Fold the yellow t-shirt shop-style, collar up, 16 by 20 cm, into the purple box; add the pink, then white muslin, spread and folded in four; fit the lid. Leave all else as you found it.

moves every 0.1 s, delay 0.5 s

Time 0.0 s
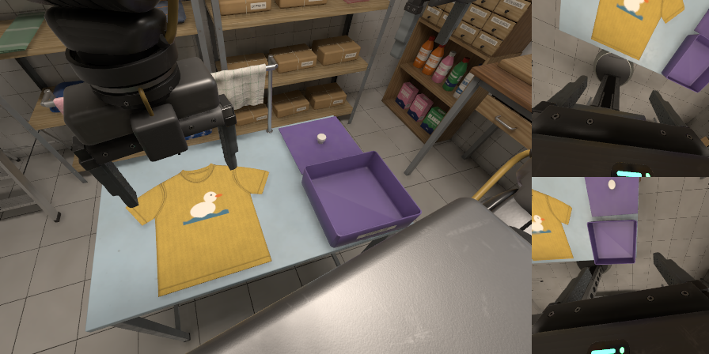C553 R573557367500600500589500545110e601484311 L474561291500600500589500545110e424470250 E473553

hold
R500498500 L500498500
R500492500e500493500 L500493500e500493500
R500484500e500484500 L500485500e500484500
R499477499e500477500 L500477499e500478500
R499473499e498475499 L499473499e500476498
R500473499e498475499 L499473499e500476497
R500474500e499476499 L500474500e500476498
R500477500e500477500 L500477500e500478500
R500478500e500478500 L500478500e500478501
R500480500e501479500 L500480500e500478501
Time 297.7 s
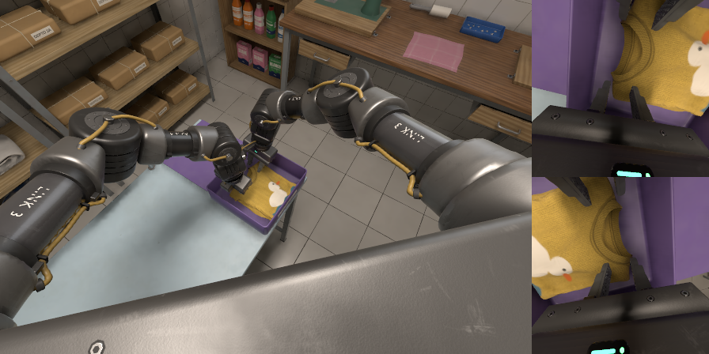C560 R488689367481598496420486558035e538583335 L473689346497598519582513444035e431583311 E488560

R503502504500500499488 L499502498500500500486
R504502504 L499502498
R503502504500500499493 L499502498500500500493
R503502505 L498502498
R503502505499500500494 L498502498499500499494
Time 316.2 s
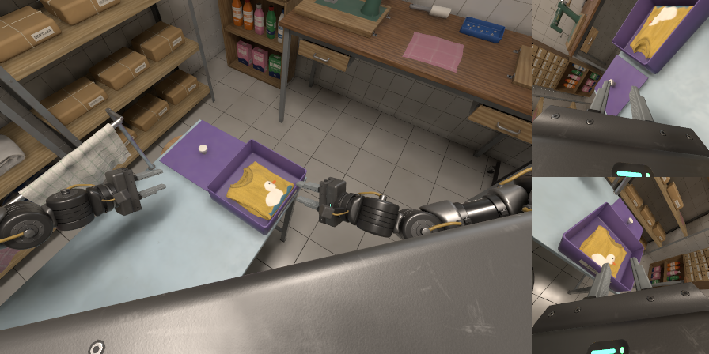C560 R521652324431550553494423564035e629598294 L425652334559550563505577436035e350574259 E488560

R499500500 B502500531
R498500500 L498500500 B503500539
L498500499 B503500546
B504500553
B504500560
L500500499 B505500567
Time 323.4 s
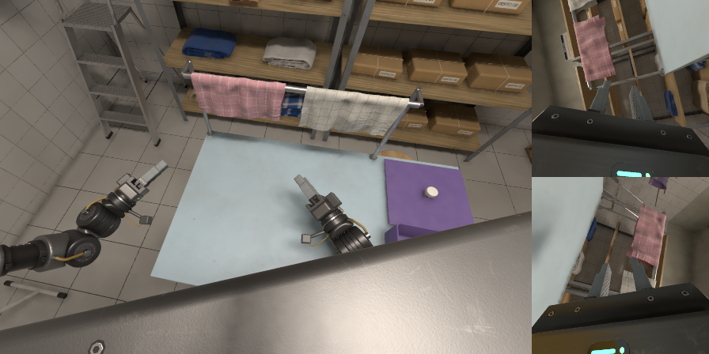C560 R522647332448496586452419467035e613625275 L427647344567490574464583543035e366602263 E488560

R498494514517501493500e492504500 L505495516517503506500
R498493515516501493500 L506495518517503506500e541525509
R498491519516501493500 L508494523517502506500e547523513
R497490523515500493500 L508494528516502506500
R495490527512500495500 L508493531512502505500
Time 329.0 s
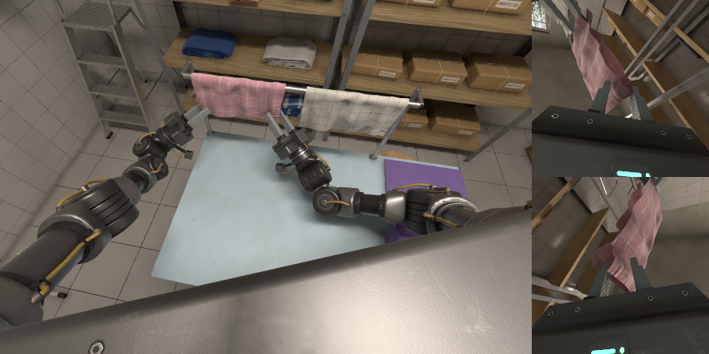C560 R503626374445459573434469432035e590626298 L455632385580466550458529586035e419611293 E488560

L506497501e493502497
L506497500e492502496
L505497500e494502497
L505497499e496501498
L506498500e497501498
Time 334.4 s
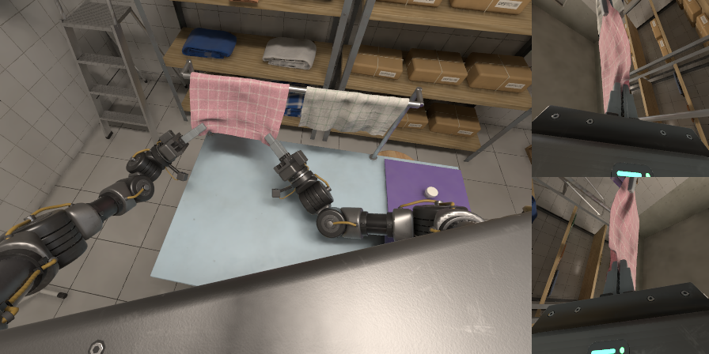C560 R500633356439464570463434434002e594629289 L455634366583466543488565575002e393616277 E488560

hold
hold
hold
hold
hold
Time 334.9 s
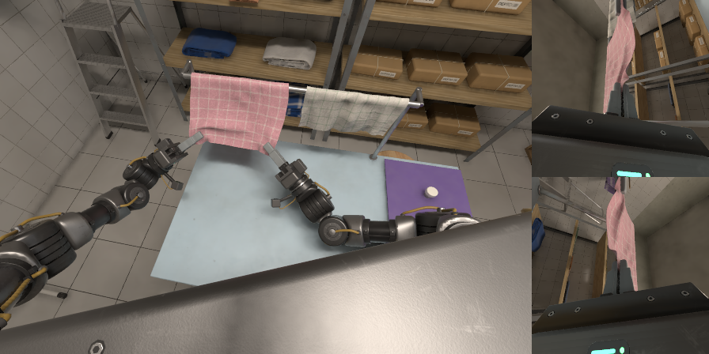C560 R499635351437465569474426438002e595630286 L454635360584465541498574567002e390616273 E488560

hold
R500498500 L500498500
R500493500e499493501 L500493500e501494501
R500485500e499485501 L500486500e502485501
R500477500e500478501 L500477500e500478500
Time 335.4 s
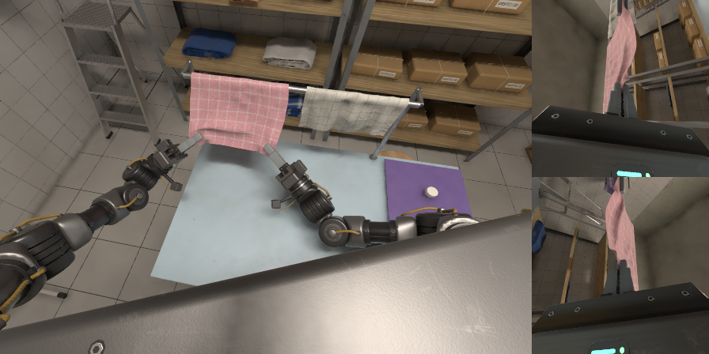C560 R499635351437465569474426438002e595630286 L454635360584465541498574567002e390617273 E488560

R500473499e502476501 L501473499e496475499
R500472499e502476501 L500472499e496475499
R500475500e501477501 L500475499e499477500
R500478500e499478500 L500478500e501478500
R500482500e498479499 L500481500e504480500
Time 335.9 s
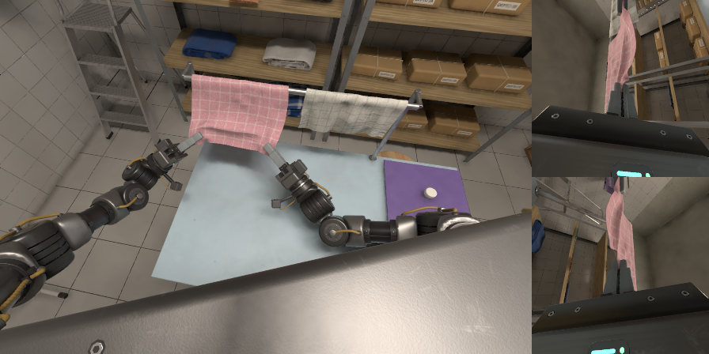C560 R499635351437465569474426438002e595629286 L454635360584465541498574567002e390615273 E488560

R500489500e496484498 L500488500e507485501
Le505493501
hold
R500500500
hold
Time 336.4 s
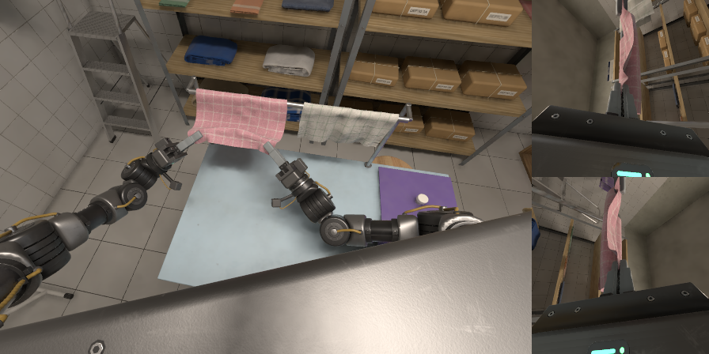C560 R499633351437465569474426438002e596628286 L454633360584465542498574567002e389615273 E488560

hold
R500500496498499501500 L500500496498501500500
R499500492496498501500 L500500492496503500500
R499501488493496502500 L499501488493504501500
R498501485492495502500 L498501485491505501500
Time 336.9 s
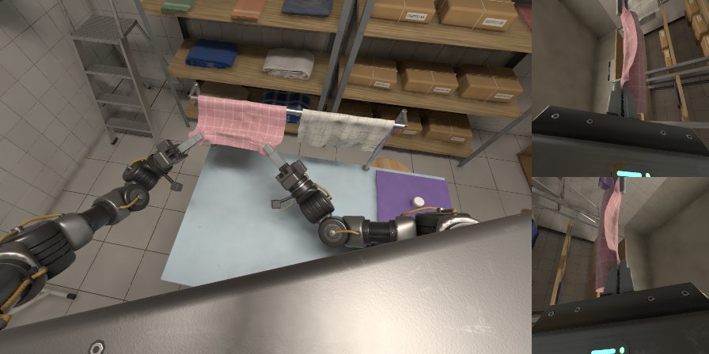C560 R499635351437465569474426438002e595630286 L454635360584465541498574567002e390616273 E488560

R498501483491495503500 L497501483490505501500
R498501482490495503500 L497501483490506501500
R498501482490494503500 L498501483490506501500
R499501483490494502500 L498501483490506501500
R499502483491495502500 L498502483490505501500
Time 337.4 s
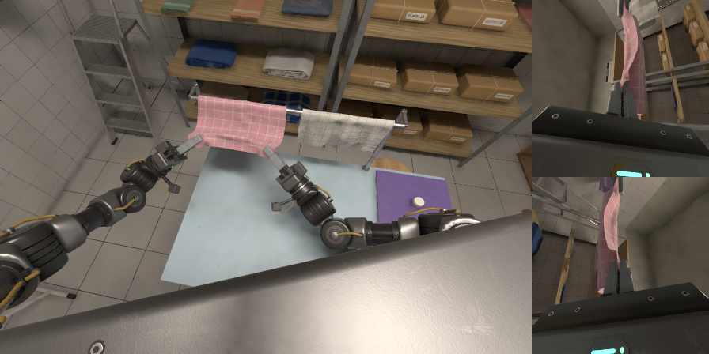C560 R499635348435468569478421443002e598629285 L453635356586468541500579561002e384614271 E488560

R499501483490495503500 L498501483490505501500
R498501483490495503500 L498501482490505501500
R498501483490494503500 L498501482490506501500
R498501482491494503500 L497502483490506502500
R498502482491494502500 L498502483490506502500
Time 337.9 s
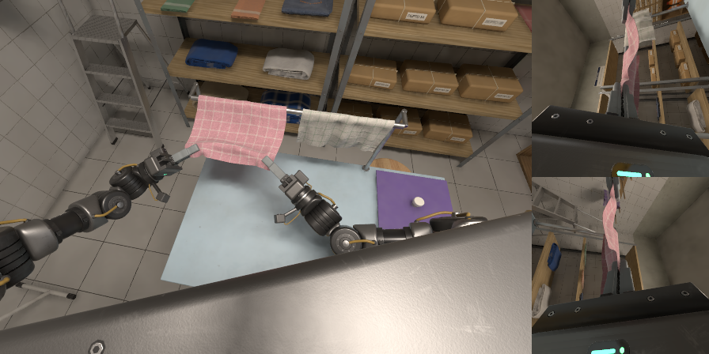C560 R498636339430477568486412455002e603628282 L452636348590476537504588546002e375609267 E488560

R498501483490495502500 L498501483491506501500
R498501483490495503500e507496500 L498501483491505501500
R499501487493496502500 L498500486492504501500
R499500491496497501500 L498500491494503501500
R500500496497499501500 L500500496
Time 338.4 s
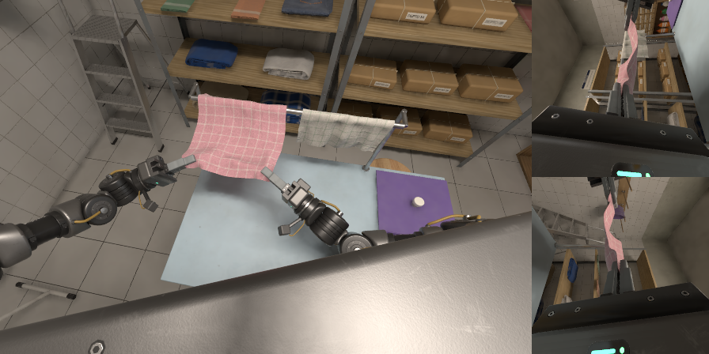C560 R497637330425484564494405470002e608626280 L451637339593485532505595530002e368603264 E488560

hold
R500500500
hold
hold
hold
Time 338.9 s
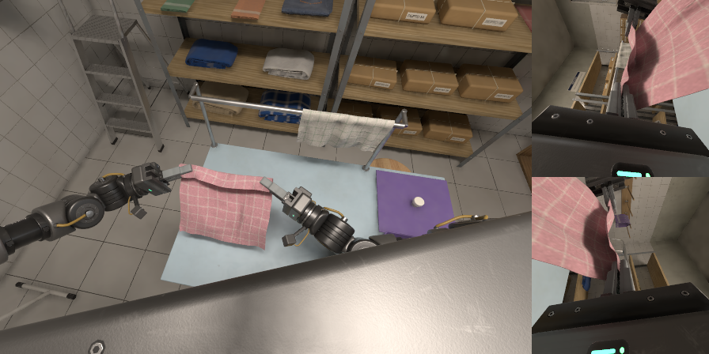C560 R496637324421490560499402482002e610625280 L450637332596490527505598517002e364600263 E488560

hold
hold
hold
hold
hold
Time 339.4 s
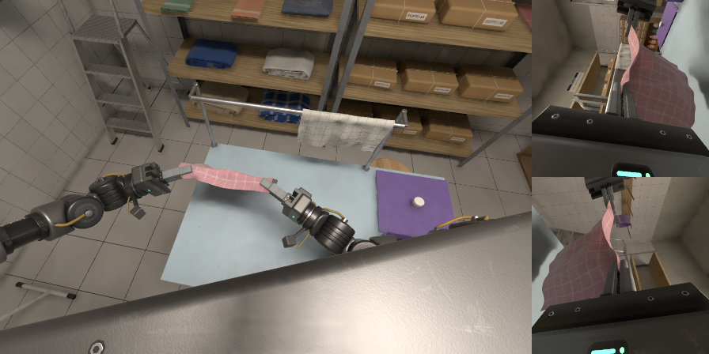C560 R496637323421490561499401483002e610625279 L450637332596490527505598517002e364600262 E488560

hold
hold
hold
hold
hold
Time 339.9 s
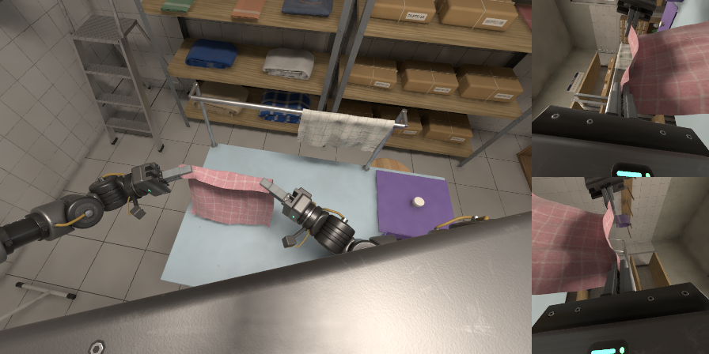C560 R496637323421490561499402483002e610625279 L450637332596490527505598517002e364600262 E488560

hold
hold
hold
hold
hold
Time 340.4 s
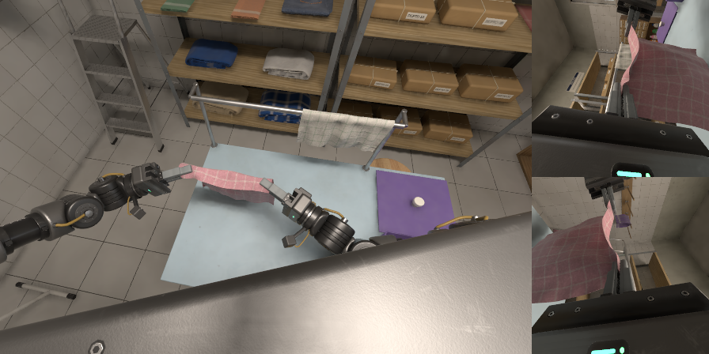C560 R496637323421490561499402483002e610625279 L450637332596490527505598517002e364600262 E488560

hold
hold
hold
hold
hold
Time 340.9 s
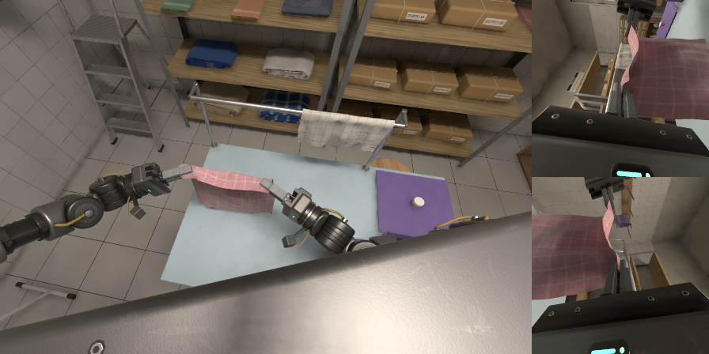C560 R496637323421490561499402483002e610625279 L450637332596490527505598517002e364600262 E488560

hold
hold
hold
hold
hold
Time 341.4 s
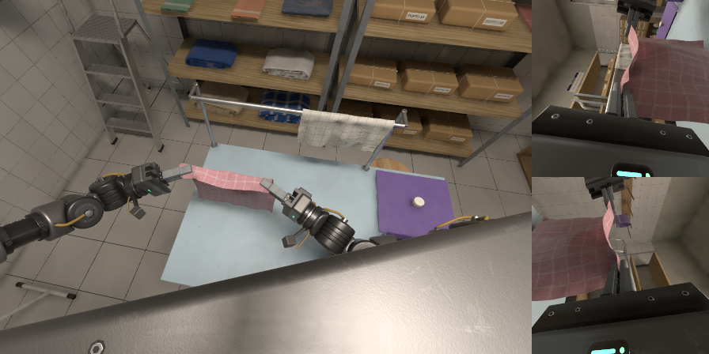C560 R496637323421490561499402483002e610625279 L450637332596490527505598517002e364600262 E488560

hold
hold
hold
hold
hold
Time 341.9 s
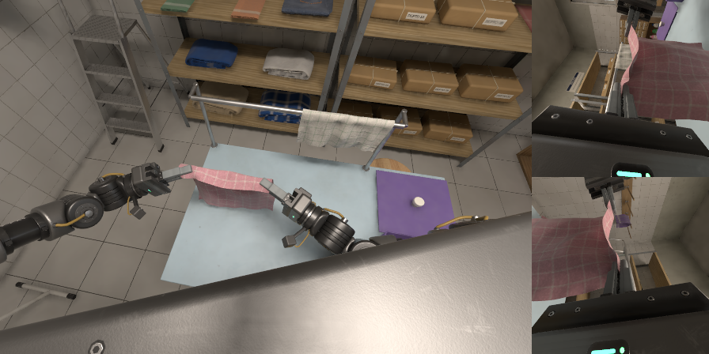C560 R496637323421490561499402483002e610625279 L450637332596490527505598517002e364600262 E488560

hold
hold
hold
hold
hold
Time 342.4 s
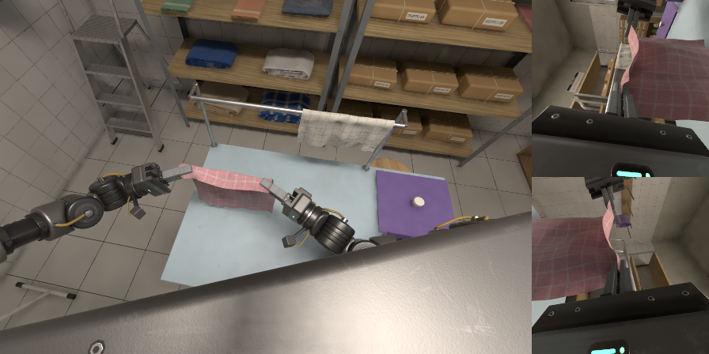C560 R496637323421490561499402483002e610625279 L450637332596490527505598517002e364600262 E488560

hold
hold
hold
hold
hold
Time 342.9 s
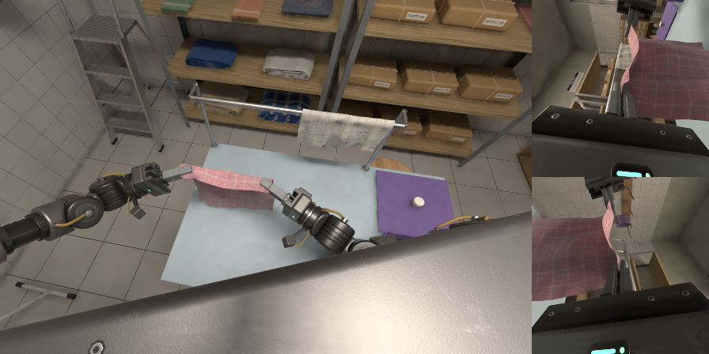C560 R496637323421490561499402483002e610625279 L450637332596490527505598517002e364600262 E488560

hold
hold
hold
R503500503498499500500 L502500502498500500500
R506499507496499500500 L505499506495500501500
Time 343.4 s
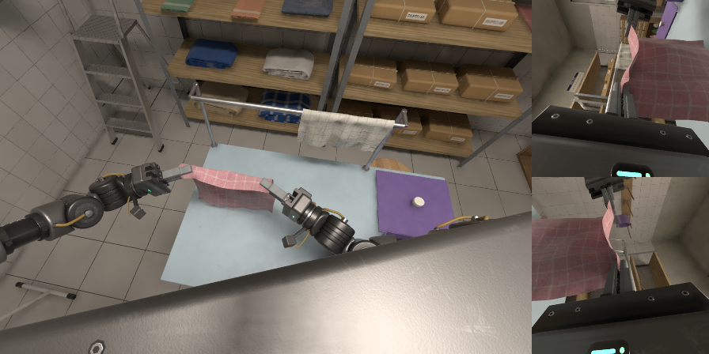C560 R496637323421490561499402483002e610625279 L450637332596490527505598517002e364600262 E488560

R510499512492499500500 L510499511492501502500
R513499514490499500500 L513499515490501504500
R514500516488499500500 L514500516489501504500
R514500516488499500500 L512500516489500505500
R512501515488500500500 L511501515489500505500
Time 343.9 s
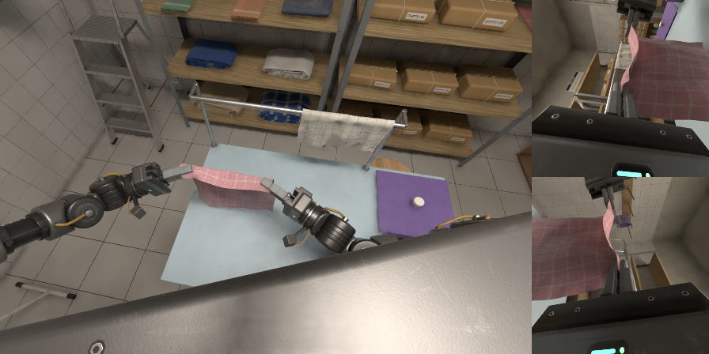C560 R497637325421491560499401485002e611624281 L451637333596491527505599514002e364600263 E488560

R511501515488500500500 L511502515489500505500
R511503515488500499500 L511503515489500505500
R511504516488500499500 L511503516489500505500
R510505515488501499500 L510504515489499506500
R509505514488501498500 L509505514489499506500
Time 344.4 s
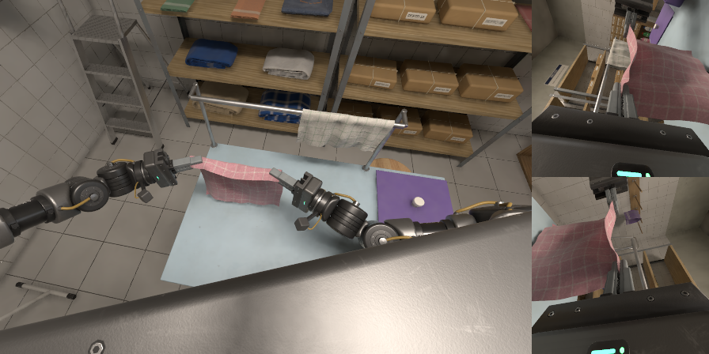C560 R503637332420503560500400505002e618616285 L457637341596503526498600496002e367596270 E488560

R507506509488501498500 L506506509489499506500
R504507504488501498500 L503507505489499506500
R501510496488500498500 L501510496490499506500
R498512489489500498500 L499512489491500506500
R497513484490500498500e499499502 L497514483492500506500
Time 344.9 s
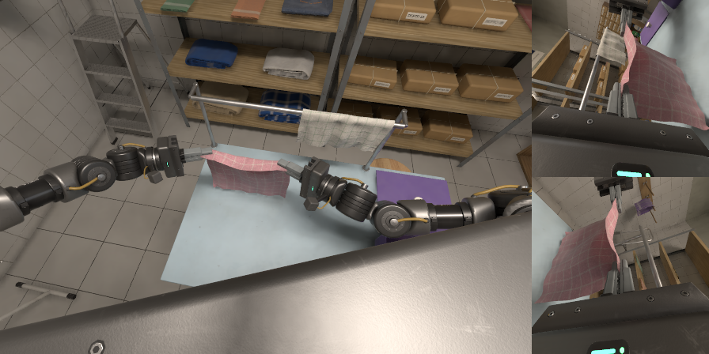C560 R509639340421517559498403525002e623609290 L462639348595517525489597477002e371593278 E488560

R496513482491500498500 L496513482493500505500
R496513481492500498500 L496513481493500505500
R496513481493500498500 L496513481494500504500
R496513481493500498500 L497513481494500504500
R497514481493500498500 L497514482494500504500
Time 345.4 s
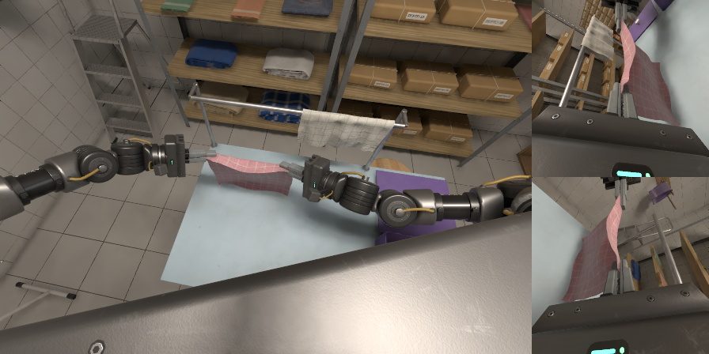C560 R509644337422530555496410544002e624606292 L463644346593530522480590461002e370590280 E488560

R497515482493501498500 L497514482494500505500
R497514483493501498500 L497515482494500505500
R497515483493500498500 L497515483494500504500
R497515483493500498500 L497515483494500504500
R497515483493500498500 L497515483494499505500
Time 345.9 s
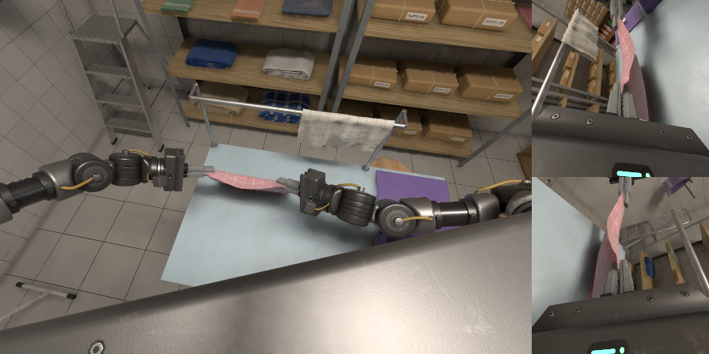C560 R507651328423540550493417555002e623609290 L461651337590539519474583451002e367590277 E488560

R497515483493500498500 L497515483494499505500
R497516483493500497500 L496515483494500504500
R497516483493501497500 L497515483495500504500
R496515484494501498500e494507499 L497515484495500504500
R497515483494500498500 L497516483495500505500
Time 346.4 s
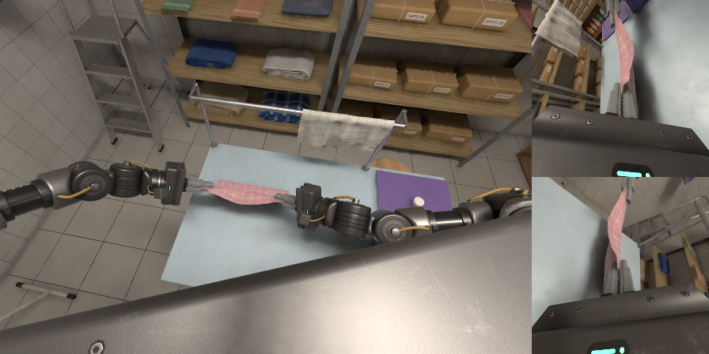C560 R506659319425548546491424565002e621612288 L460659328586548515468575443002e366590275 E488560

R497515484494500498500 L497516484495500505500
R497516483493500498500 L497516484495500505500e500500500
R497516483494500497500 L497516484495500504500e501500501
R497516483494500497500 L497516484495500504500
R497516484493500497500 L498516483495500505500
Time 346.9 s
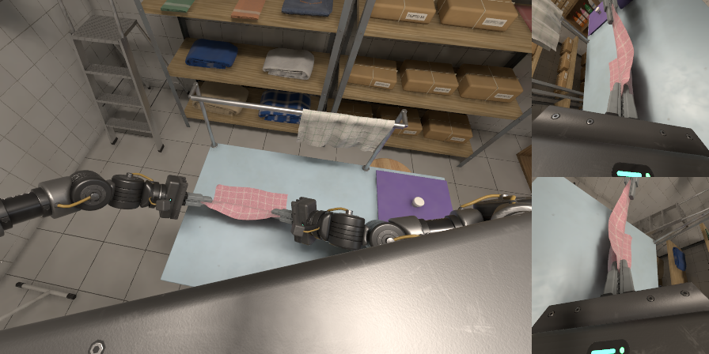C560 R504666311427556540489433573002e618615287 L458666320583556510463567436002e365591273 E488560

R497517485493500497500 L497516484495500506500
R497517485493500497500 L497516484495500506500
R498517484493500497500 L497517485494500505500
R498516484493500497500 L497517484495500505500
R497516484494500497500 L497517484495500505500
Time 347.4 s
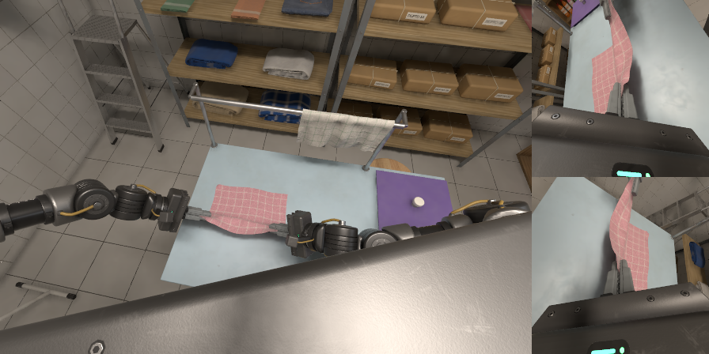C560 R502675303430563534486442580002e615619285 L456675311578563506458558430002e366592273 E488560

R497516484494500497500 L497516484495500505500
R497516484494500497500 L497516484495500505500
R497516484495500497500 L497515484496500504500
R497516484495500498500 L498515484497500504500
R497515483496500498500 L497515484497500503500
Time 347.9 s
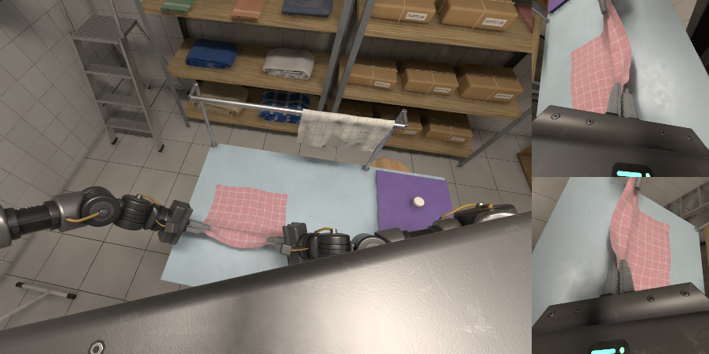C560 R501683295434570526484452586002e611621285 L455683303572570500453548426002e367595272 E488560

R498514483496500498500 L497515483497500503500
R497514483497500498500e492507495 L496514483497499503500
R497513483497501499500e492507495 L497514483498499503500
R498511487497501499500e494505495 L497511487498500502500
R498507491 L499507492
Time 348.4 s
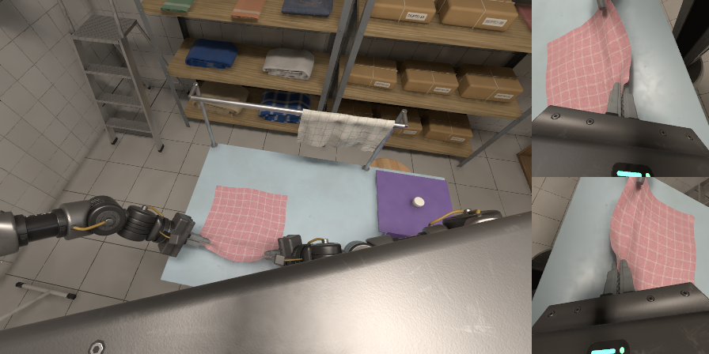C560 R499691287437575520482461590002e608625282 L454691295567574495450539423002e368598271 E488560

R499503496 L500503496
hold
hold
hold
R500496501499501500500 L500496501499499501500
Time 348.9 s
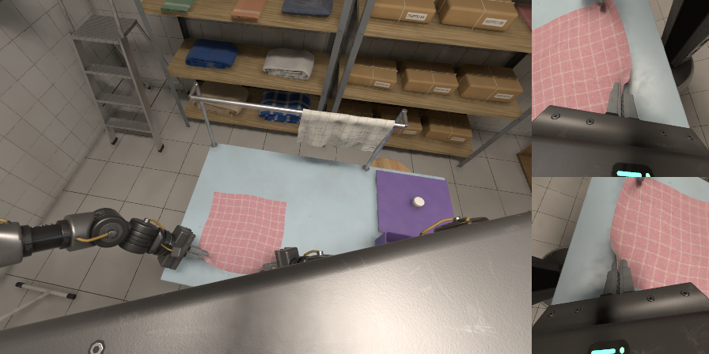C560 R498697280438577517482466592002e604628280 L452697288564576492449535421002e369601269 E488560

R500491502498502500500 L500491502498497501500
R501486504497504500500 L500485504497496501500
R501482506496505501500 L501482505496495501500
R501480507496506501500 L502480508496494501500
R502481509496506501500 L502481509495494501500
R502482510495506500500 L502482510495494501500
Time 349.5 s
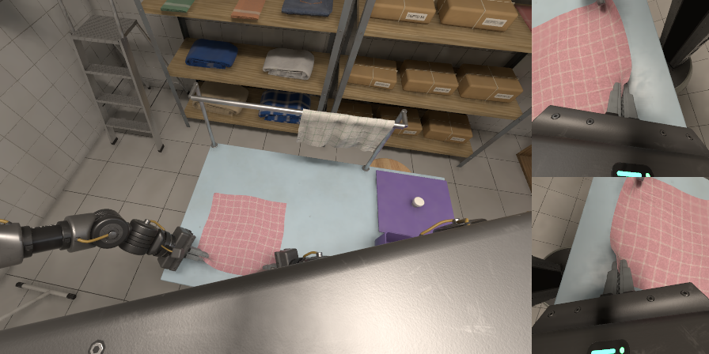C560 R498696280439577516483467593002e605628280 L452696288563577492450533420002e368600269 E488560

R502483512495506500500 L502483512495494501500e498489508
R502484513495506501500 L502484513495493501500e500489510
R503485515495507501500 L503485515495494501500
R503486516495507501500 L503486516495494501500
R503488517495506500500 L503488517495493501500
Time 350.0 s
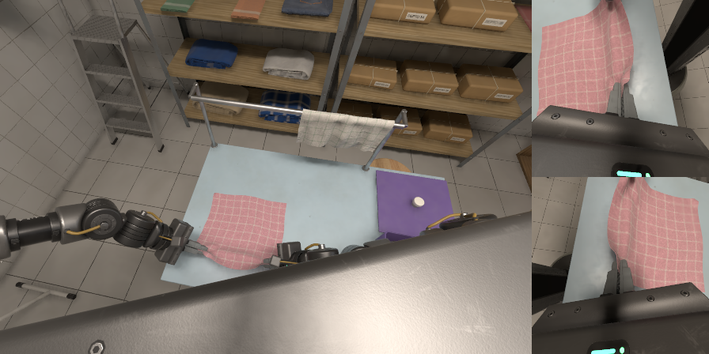C560 R499687284439578517493473596002e607625283 L453687292563578493458526413002e366595271 E488560

R503490518494506500500 L503490518495493502500
R504492519494507501500 L504492520495493502500
R504494520494507501500e501488518 L504494520495493501500
R504495520495507501500e500488518 L504495520495493501500
R504495521495507500500 L504495520495493501500
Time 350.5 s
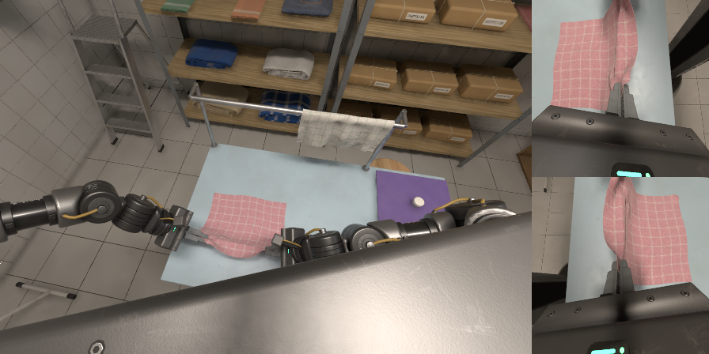C560 R500679291440578517504482598002e609621290 L454679299562578493468518407002e367591275 E488560

R504497520495507500500 L504496521495493502500
R504498521495506500500 L504498520495493501500
R504500521495507501500 L504500520495493501500
R504503521495507501500 L504503520495493501500
R504506520495507501500 L504505520495493502500
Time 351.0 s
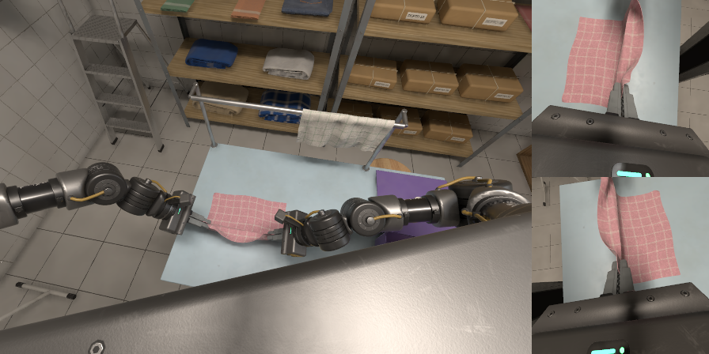C560 R502676301442579517516491598002e609614299 L456676310561579494479509403002e371589281 E488560

R504508519495507500500 L503508519495493502500
R503509518494507500500 L503509519495493502500
R503510517495507501500 L504511518495494501500
R503512517495507501500 L503512517495494501500
R504513516495507501500 L503513516495493501500
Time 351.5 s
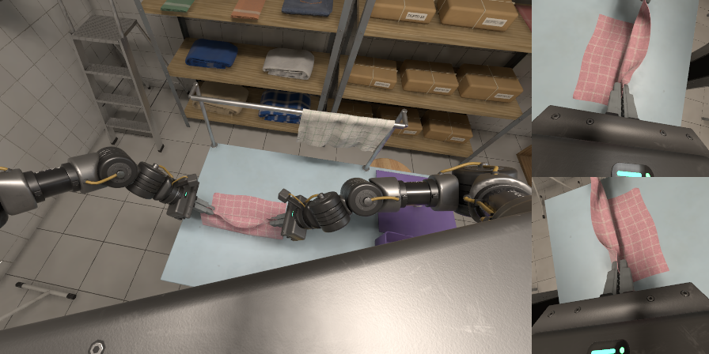C560 R504677312443580517528500596002e609611304 L458677320560580494491499400002e377590287 E488560

R503513516495506500500 L503513515496493502500
R503514515496506500500 L503515514496494502500
R502515514496506500500 L502516514496494501500
R502517512496506501500 L502517513496494501500
R502518511496505501500 L502517512496494501500
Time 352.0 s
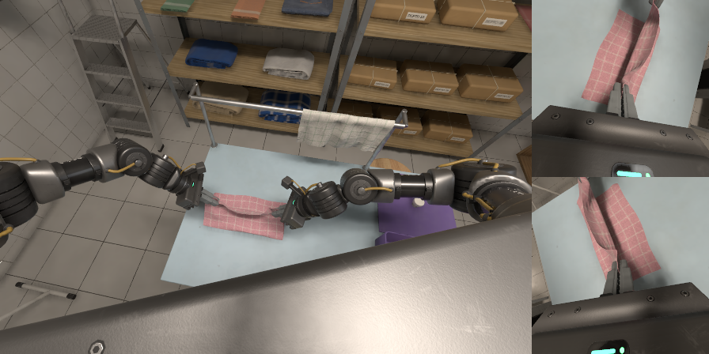C560 R506682320444581516539509591002e608611305 L460682329559581494503490401002e386593292 E488560

R503518510496505501500 L502518510496495501500
R502518509496505500500 L502518509497495501500
R502514507497504500500e494503501 L502515507498496501500
R501510504498503500500e496501502 L501510504498497501500
R500505502 L500505502
